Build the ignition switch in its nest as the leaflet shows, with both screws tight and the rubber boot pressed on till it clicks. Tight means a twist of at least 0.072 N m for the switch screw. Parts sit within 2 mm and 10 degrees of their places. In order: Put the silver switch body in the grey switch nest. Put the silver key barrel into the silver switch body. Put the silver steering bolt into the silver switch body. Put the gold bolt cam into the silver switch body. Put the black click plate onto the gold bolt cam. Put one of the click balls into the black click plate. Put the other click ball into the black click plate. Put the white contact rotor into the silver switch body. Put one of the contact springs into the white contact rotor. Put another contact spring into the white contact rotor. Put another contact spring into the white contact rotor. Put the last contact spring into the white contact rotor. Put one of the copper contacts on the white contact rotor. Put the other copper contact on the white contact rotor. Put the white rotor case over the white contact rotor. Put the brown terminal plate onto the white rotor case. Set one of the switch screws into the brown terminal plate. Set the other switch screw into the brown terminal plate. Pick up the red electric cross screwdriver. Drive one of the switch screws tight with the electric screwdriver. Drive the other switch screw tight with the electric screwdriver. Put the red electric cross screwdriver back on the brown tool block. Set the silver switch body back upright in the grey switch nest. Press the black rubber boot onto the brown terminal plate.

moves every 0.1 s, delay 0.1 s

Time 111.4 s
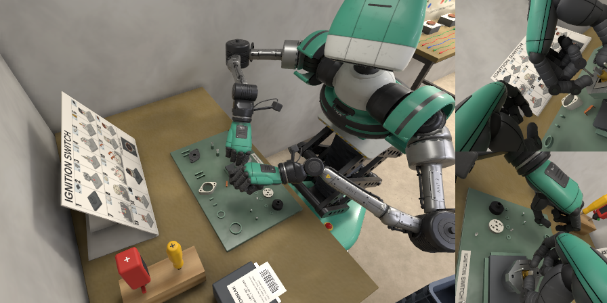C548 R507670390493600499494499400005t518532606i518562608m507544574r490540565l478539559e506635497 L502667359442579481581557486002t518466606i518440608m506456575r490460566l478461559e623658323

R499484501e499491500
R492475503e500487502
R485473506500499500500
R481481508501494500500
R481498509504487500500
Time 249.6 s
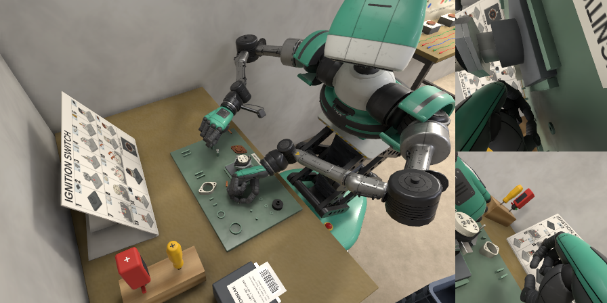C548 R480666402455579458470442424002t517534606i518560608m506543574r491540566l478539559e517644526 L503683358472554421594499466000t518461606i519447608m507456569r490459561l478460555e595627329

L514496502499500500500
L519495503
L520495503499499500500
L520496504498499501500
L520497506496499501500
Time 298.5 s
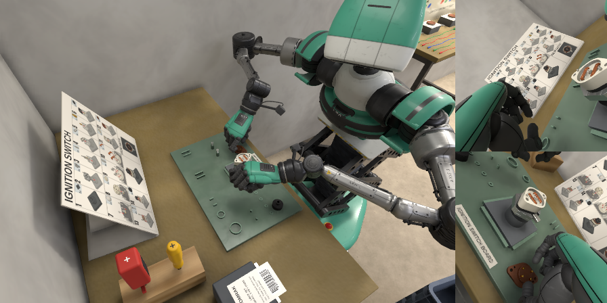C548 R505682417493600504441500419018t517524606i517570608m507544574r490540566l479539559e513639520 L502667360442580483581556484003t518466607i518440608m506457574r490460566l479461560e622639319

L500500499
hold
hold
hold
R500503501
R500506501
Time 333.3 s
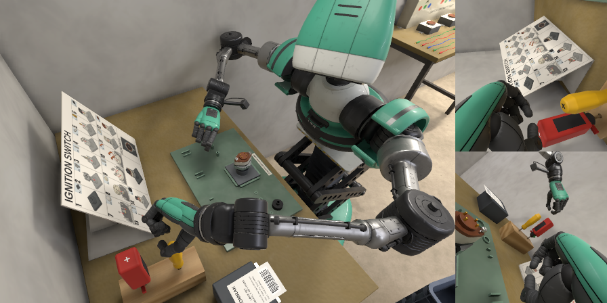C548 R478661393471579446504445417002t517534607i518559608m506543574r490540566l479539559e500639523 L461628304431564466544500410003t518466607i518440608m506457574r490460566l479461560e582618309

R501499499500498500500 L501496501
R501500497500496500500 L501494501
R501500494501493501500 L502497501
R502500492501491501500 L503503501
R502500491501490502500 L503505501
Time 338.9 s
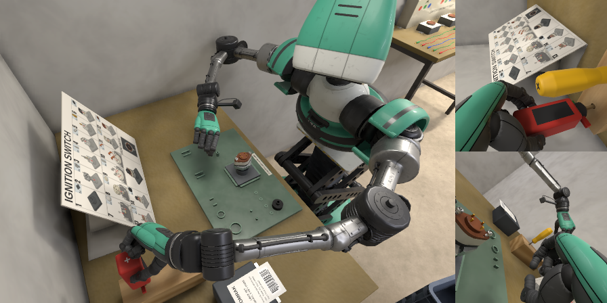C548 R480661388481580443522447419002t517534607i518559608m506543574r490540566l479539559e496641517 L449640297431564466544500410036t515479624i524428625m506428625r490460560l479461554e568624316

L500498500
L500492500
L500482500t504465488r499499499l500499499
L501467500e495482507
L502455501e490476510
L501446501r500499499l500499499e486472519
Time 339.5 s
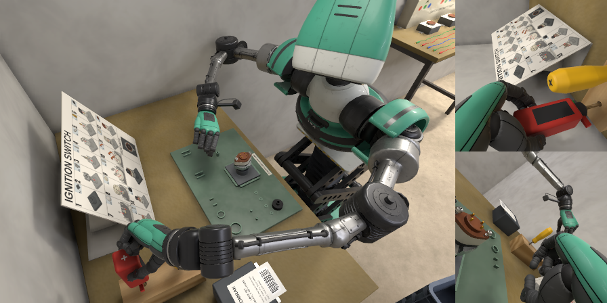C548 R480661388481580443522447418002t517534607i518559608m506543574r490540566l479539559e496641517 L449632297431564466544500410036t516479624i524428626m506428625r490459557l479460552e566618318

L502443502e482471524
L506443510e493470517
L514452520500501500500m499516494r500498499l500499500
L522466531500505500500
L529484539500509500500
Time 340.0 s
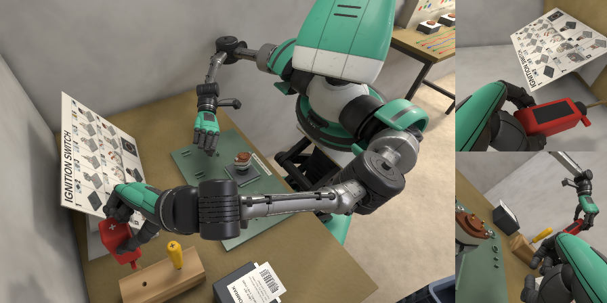C548 R480661388481579442522446419002t517534607i518559608m506543574r490540566l479539559e496641517 L452606303430564467543500410036t517479624i524428626m506428625r490457556l478458551e566606322

L533498544500511500500
L534502547500510500500e537508476
L534504549500510500500e534505482
L534504549500510499500e530502487
L534506548501510499500
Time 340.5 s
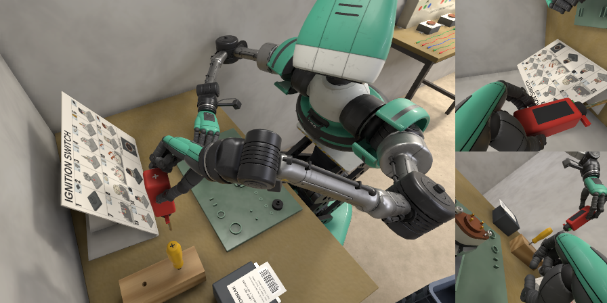C548 R480661388481580443522447419002t517534607i518559608m506543574r490540566l479539559e496642517 L468605326425563478527499404036t517479624i524428626m506428625r490457556l478458551e584609311

L533502548501510500500t501465487
L533504548500510499500
L533503548500510499500e517503495
L533503548500509500500e516501496
L533503548501509500500e514500497
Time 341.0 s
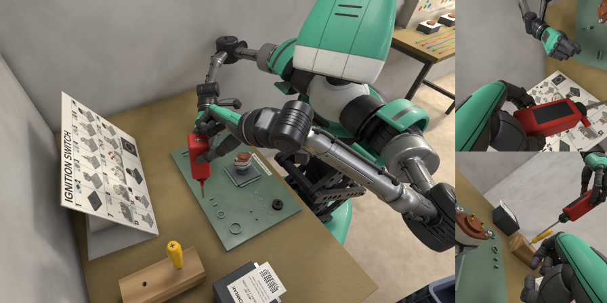C548 R480661388481580443522447419002t517534607i518559608m506543574r490540566l479539559e496642517 L485607350423563490511498401036t516479624i524428626m506428625r490457556l478458551e593611308

L534503548501510499500e512499498
L534502548500510499500
L533503547500509499500
L532502547500509500500
L531503545500509500500e502496501
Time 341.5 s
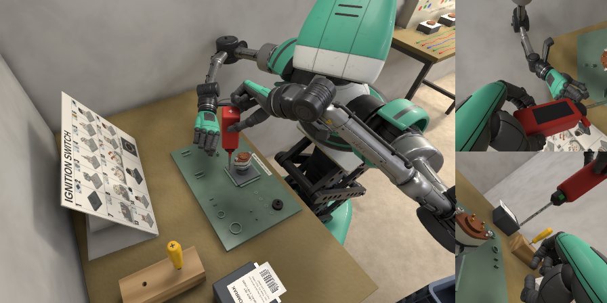C548 R480661388481580443522447419002t517534607i518559608m506543574r490540566l479539559e496641517 L501609374423564502496498400036t516479624i524428626m506428625r490457556l478458551e597611307

L530503542500509500500e501494502
L524501535500508500500e499494502
L518501526501506500500
L510505515
L506509508
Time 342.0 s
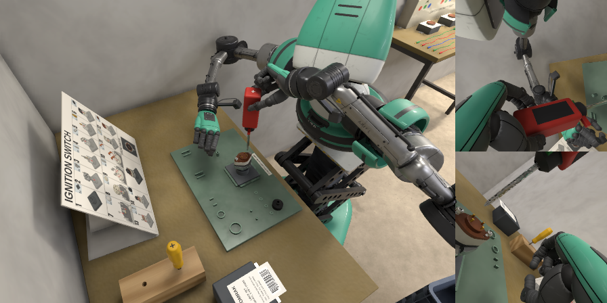C548 R480661388481580443522447419002t517534607i518559608m506543574r490540566l479539559e496641517 L513610392423563511483497401036t516479624i524428626m506428625r490457556l478458551e598609308

L503507503500501499500
hold
hold
hold
hold
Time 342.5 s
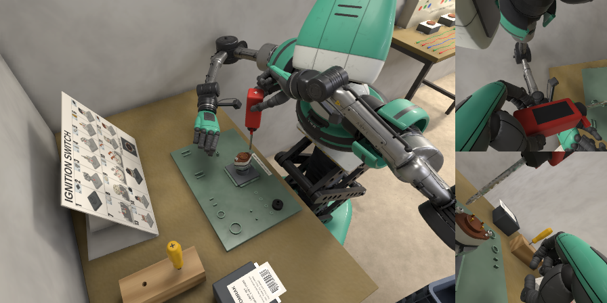C548 R480661388481580443522447419002t517534607i518559608m506543574r490540566l479539559e496641517 L514613393424564512482498402036t516479624i524428626m506428625r490457556l478458551e597609307

hold
L500500499
L500501499
L501502499
hold
L501501500
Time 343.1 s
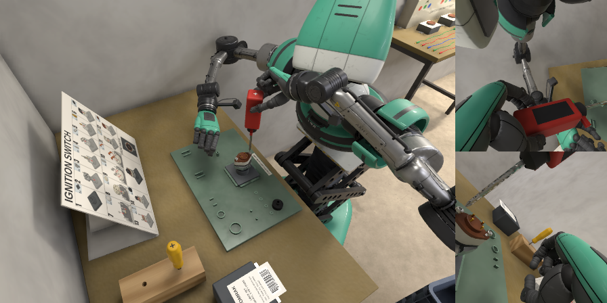C548 R480661388481580443522447418002t517534607i518559608m506543574r490540566l479539559e496641517 L514614393424564512483498402036t516479624i524428626m506428625r490457556l478458551e598610307

L501501500
L501502500
L501502500
L501503500
L501503500
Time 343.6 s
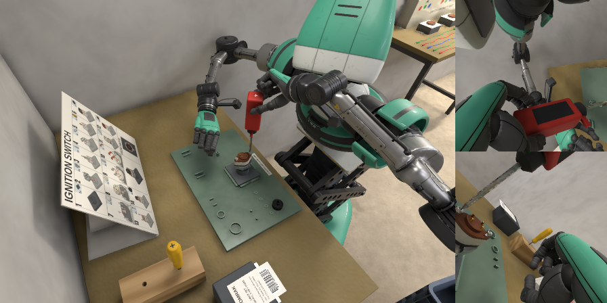C548 R480661388481580443522447419002t517534607i518559608m506543574r490540566l479539559e496641517 L514615393424564512482498402036t516479624i524428626m506428625r490457556l478458551e598611307

L500503500
L500503500
L501504500
L501506500
L500507499
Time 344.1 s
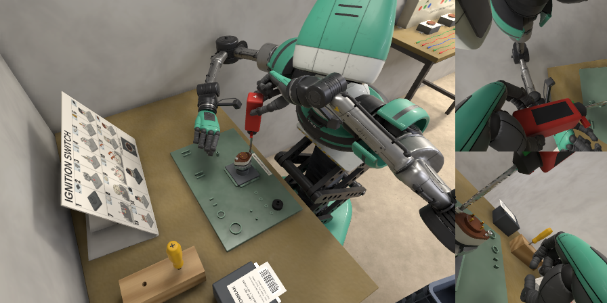C548 R480660388481579442522447419002t517534607i518559608m506543574r490540566l479539559e496641517 L514616393424563512483498402036t514479624i524428626m505428625r490457556l478458551e599611307

hold
hold
L499506500
hold
L500506500
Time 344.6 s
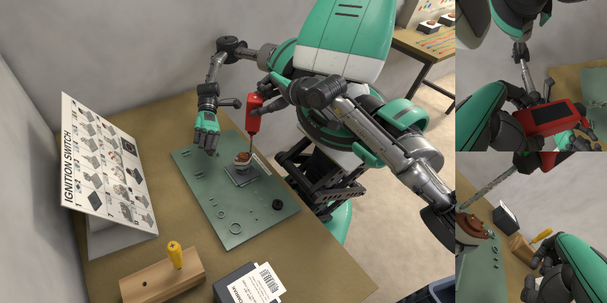C548 R480661388481580443522447419002t517534607i518559608m506543574r490540566l479539559e496641517 L514617393423563512483499402036t514479624i523428625m505428625r490457556l478458551e599612306

hold
hold
hold
hold
hold
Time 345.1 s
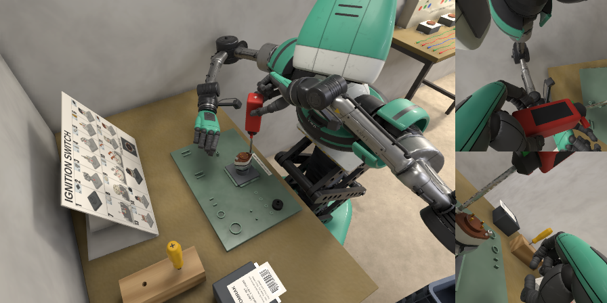C548 R480661388481579442522447419002t517534607i518559608m506543574r490540566l479539559e496641517 L514617393423563512483499402036t514479624i523428625m505428625r490457556l478458551e599612306

Lt505465488i498520494m501517494
hold
hold
L499506500
hold
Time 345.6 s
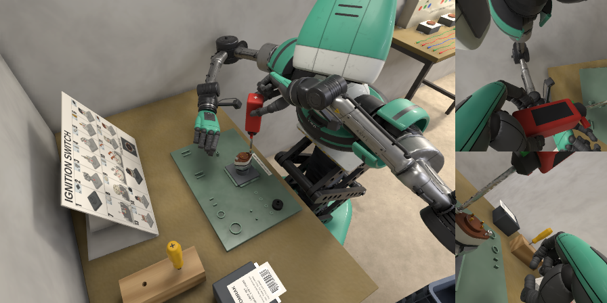C548 R480660388481579442522447419002t517534607i518559608m506543574r490540566l479539559e496641517 L514617393423563512483498402036t514479624i523429625m506428625r490457556l478458551e599612306

hold
hold
hold
hold
hold
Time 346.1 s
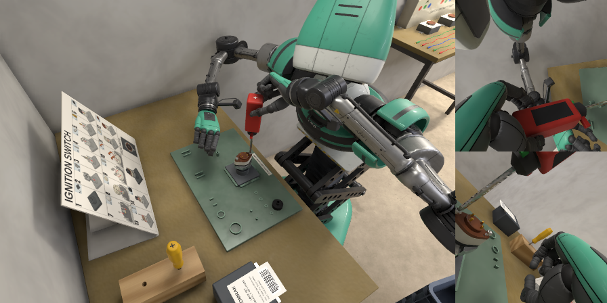C548 R480660388481579442522447419002t517534607i518559608m506543574r490540566l479539559e496641517 L514617393423563512483498402036t514479624i523429625m506428625r490457556l478458551e599612306

hold
Lt506465488m500516494
hold
hold
hold
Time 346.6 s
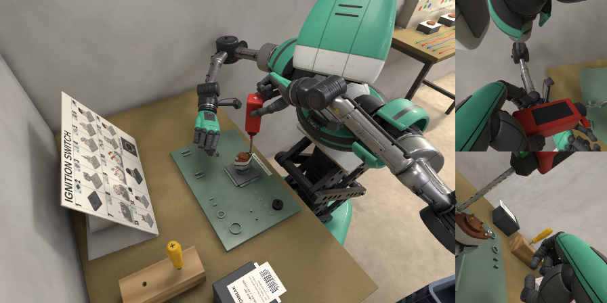C548 R480660388481579442522447419002t517534607i518559608m506543574r490540566l479539559e496641517 L514617393423563512483498402036t515479624i523429625m507429625r490457556l478458551e599612306

hold
L500505500
hold
hold
hold
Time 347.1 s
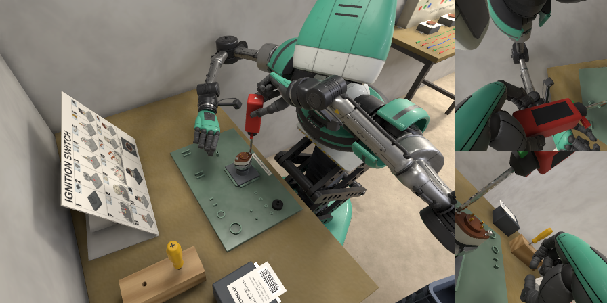C548 R480660388481579442522447419002t517534607i518559608m506543574r490540566l479539559e496641517 L514617393423563512483498402036t515479624i523429625m507429625r490457556l478458551e599612306

L499505500
hold
hold
hold
hold
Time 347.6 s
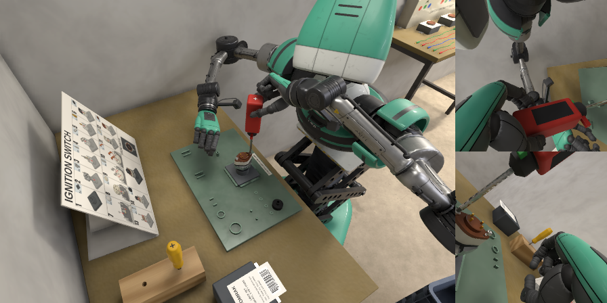C548 R480660388481579442522447419002t517534607i518559608m506543574r490540566l479539559e496641517 L514617393423563512483498401036t516479624i523428625m507429625r490457556l478458551e599612306

L500505500
hold
hold
hold
R500500499
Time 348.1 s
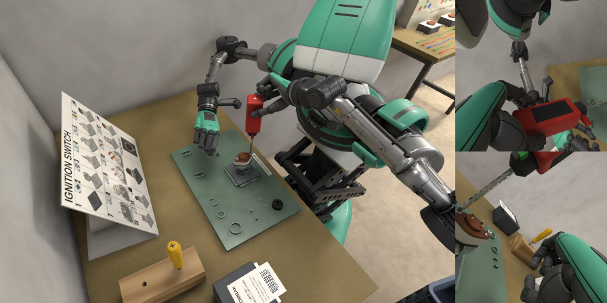C548 R480660388481579442522447419002t517534607i518559608m506543574r490540566l479539559e496641517 L514617393423563511484498401035t518478624i523426626m507428625r490457556l478458551e599612307

Lt502468489i498523493m499518493
hold
hold
L500506501
hold
Lt501468490
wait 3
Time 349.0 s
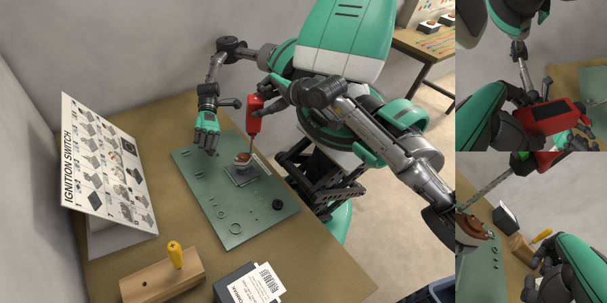C548 R480660388481579442522447419002t517534607i518559608m506543574r490540566l479539559e496641517 L514617392423563510485497401035t517478624i521426626m506428626r490457556l478458551e599611307

hold
Lt500468490
L500506501
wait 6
Lt499468490i500522494
hold
hold
L500506501500500499500
L500505501500497499500
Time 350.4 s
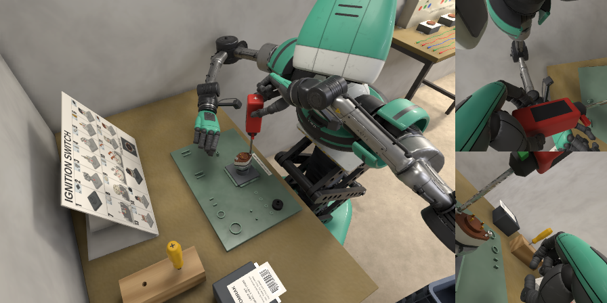C548 R480660388481579442522447419002t517534607i518559608m506543574r490540566l479539559e496641517 L514617393423563510485498401036t516478624i522426626m506428626r490457556l478458551e600611307

L500504502499493499500e505490502
L500502502499489499500
L500501502500487499500
L501500502500487500500
L501499501499489500500t502465489i499518495m500516494
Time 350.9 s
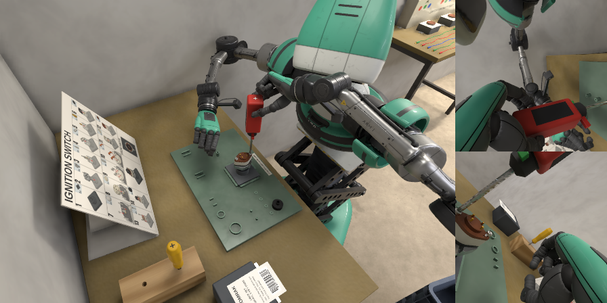C548 R480661388481579442522447419002t517534607i518559608m506543574r490540566l479539559e496641517 L514617393423563497503498400036t514480624i523429625m506429625r490457556l478458551e602605308

L501499501499492500500
L500499500
hold
hold
L500499500499498500500
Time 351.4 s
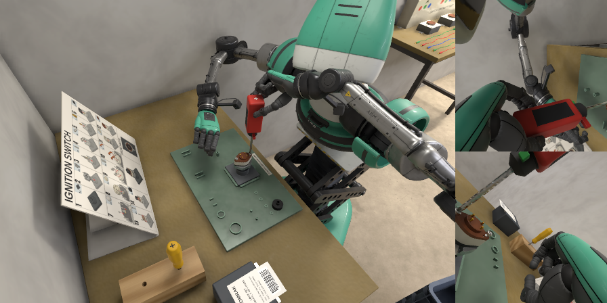C548 R480660388481579443522447419002t517534607i518559608m506543574r490540566l479539559e496641517 L514617393423563489512498401036t515480624i524429625m507429625r490457556l478458551e602603309

L500500500499497500500
L501500501499496500500
L501500500499497500500
L501500500499498500500
Lt502464488
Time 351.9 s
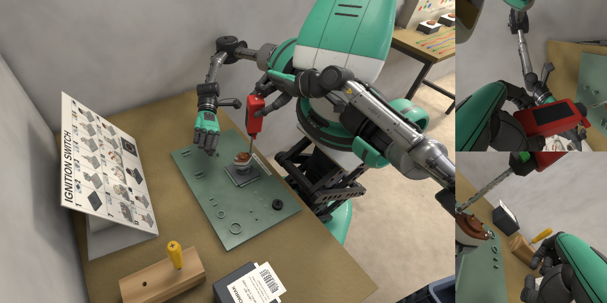C548 R480660388481579442522447419002t517534607i518559608m506543574r490540566l479539559e496641517 L515617393424563485517498402036t515480624i524429625m507429625r490457556l478458551e602601310

R500500500
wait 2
L500500500500499500500
L500500500500497500500
L500500500499497500500
L500500500499497499500
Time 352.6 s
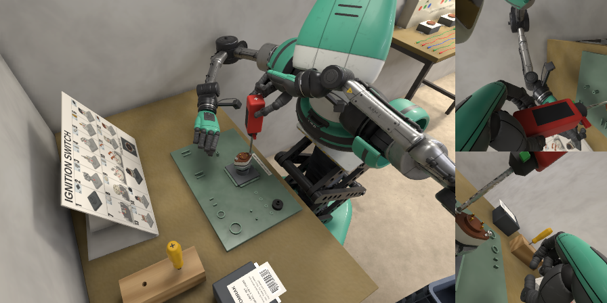C548 R480661388481580443522447419002t517534607i518559608m506543574r490540566l479539559e496641517 L514617393424563484520498402036t515480624i524429625m507429625r490457556l478458551e602601310

L500500500
hold
Lt503464488
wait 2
L500498500
L500496500
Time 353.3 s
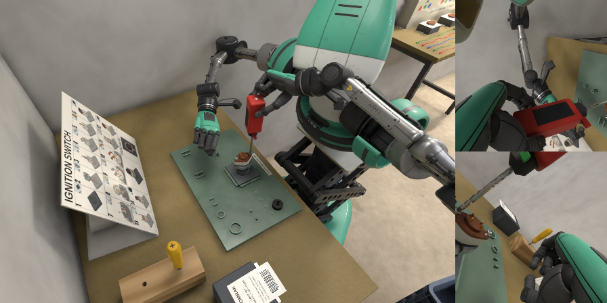C548 R480661388481580443522447419002t517534607i518559608m506543574r490540566l479539559e496641517 L515617393425564482521498402036t515480624i524429625m507429624r490457556l478458551e602600311

L500495500
L501494500
hold
L501497500
hold
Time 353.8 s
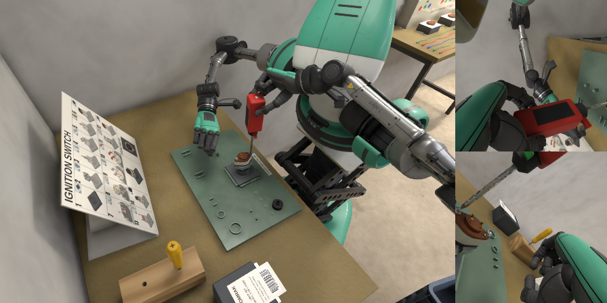C548 R480660388481579443522447419002t517534607i518559608m506543574r490540566l479539559e496641517 L515616393425564482522498402036t516480624i524429625m507429625r490457556l478458551e602600311

hold
hold
L499492500e501496502
L497487499e500494503
L494487497500504501500
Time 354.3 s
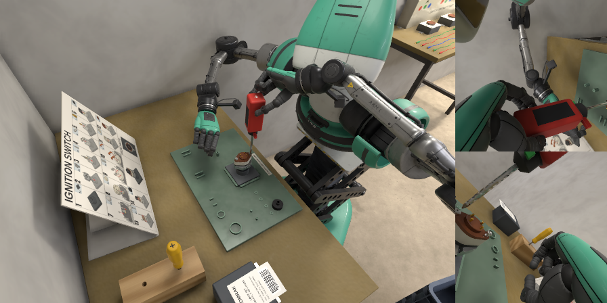C548 R480661388481580443522447419002t517534607i518559608m506543574r490540566l479539559e496642517 L514614392425564482522498402036t516480624i524429625m507429625r490457556l478458551e602598312

L492492495500509500500t504464488
L489496492500514500500
L486498490500516499500
L484499490500517500500
L484499491500516500500
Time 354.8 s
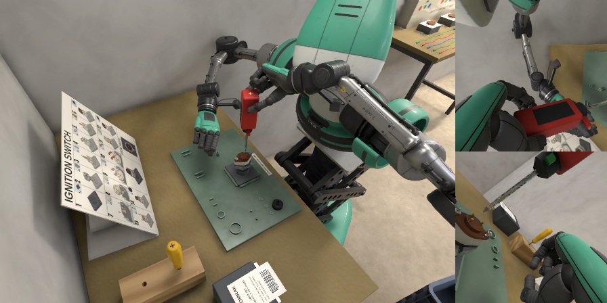C548 R480661388481580443522447418002t517534607i518559608m506543574r490540566l479539559e496641517 L509611390424564497502497400036t517480624i524429625m507429625r490457556l478458551e597606309

L488499493500514500500
L492499496500510500500
L495504498500506500500e496503500
L497507498e501502499
L499506499
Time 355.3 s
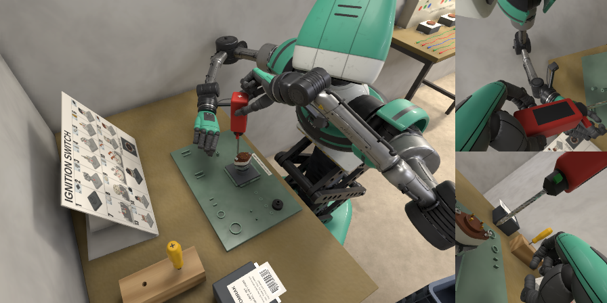C548 R480661388481580443522447419002t517534607i518559608m506543574r490540566l479539559e496642517 L503613388424564512483498402036t517480624i524429625m507429624r490457556l478458551e592610308

hold
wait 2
L501499500
L501500499
hold
L501501499
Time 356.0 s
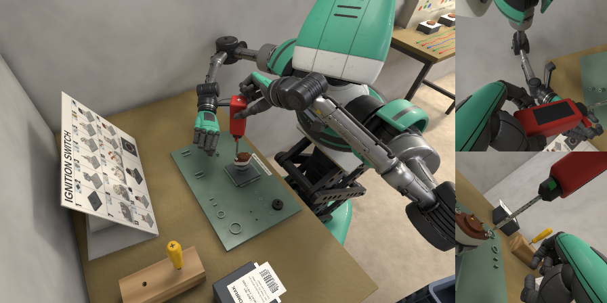C548 R480661388481580443522447419002t517534607i518559608m506543574r490540566l479539559e496642517 L503614387424564511483498401036t517480624i524429625m507429624r490457556l478458551e592610308

L500501499
L500502500
L501502500
L501502500
L501502500
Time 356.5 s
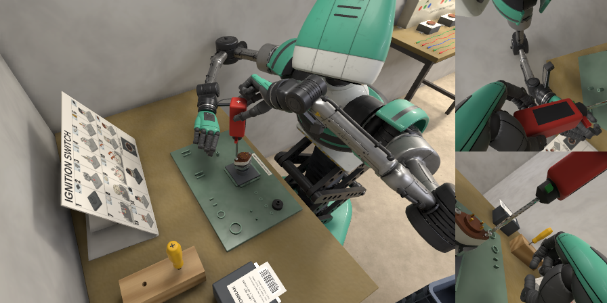C548 R480661388481580443522447419002t517534607i518559608m506543574r490540566l479539559e496642517 L503615387424564511483498401036t517480624i524429625m507429624r490457556l478458551e593611308

L501503500
L501503500
L501504500
L500505500
L500506500
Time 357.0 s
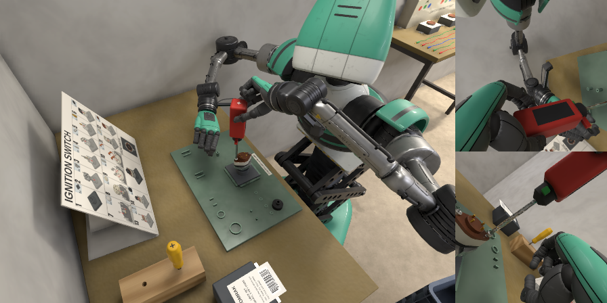C548 R480660388481579443522447419002t517534607i518559608m506543574r490540566l479539559e496642517 L503616387424564511483498401036t515480624i524429625m507429624r490457556l478458551e593612307

hold
hold
hold
L499506500
hold
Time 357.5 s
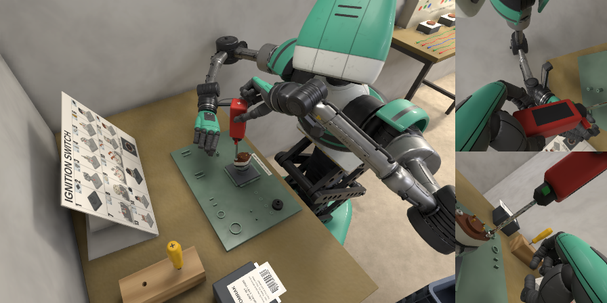C548 R480661388481580443522447419002t517534607i518559608m506543574r490540566l479539559e496642517 L503617387424564512483498401036t515480624i524429625m507429624r490457556l478458551e593612307

hold
hold
Lt506464487i498518494m499515495
hold
hold
